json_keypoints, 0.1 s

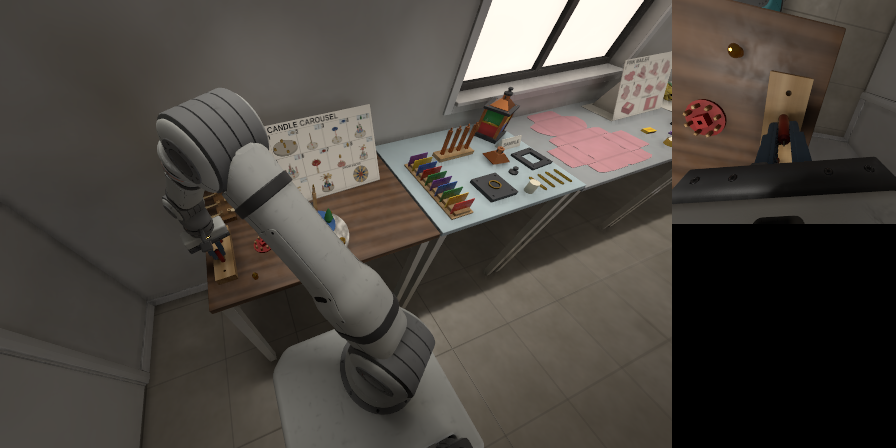R 514 311 72, 0 0 -100, -28 96 0, 13. Base. Camera -5 123 728, 59 -22 -78, -36 -93 0
{"arm": {"points": [514.4, 311.5, 192.2, 518.6, 295.6, 72.2, 509.4, 327.3, 72.2]}, "base": [0.0, 0.0, 0.000]}

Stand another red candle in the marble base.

{"arm": {"points": [514.5, 311.5, 198.0, 518.1, 298.0, 78.0, 510.2, 325.0, 78.0]}, "base": [-0.2, 0.0, 0.000]}
